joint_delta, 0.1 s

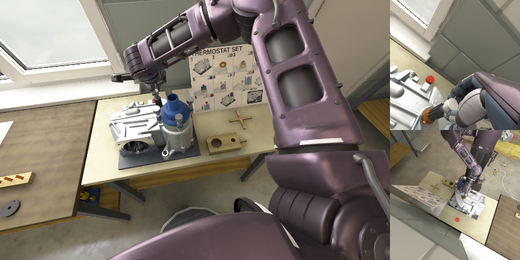R joints 113 16 -126 97 69 -64 105, 564 -38 960, 0 0 -100, 96 -29 0, 14, tips 13 25 104, 20 52 105, 5 52 105, -9 35 47, -18 35 43. Torso joints 642. Base. Head -20 57. Camera 118 -26 1350, 52 -19 -84, -34 -94 0

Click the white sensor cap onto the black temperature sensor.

R494500492510475504525486t501513497i499492498m499494498r500500500l500500500 B500500500
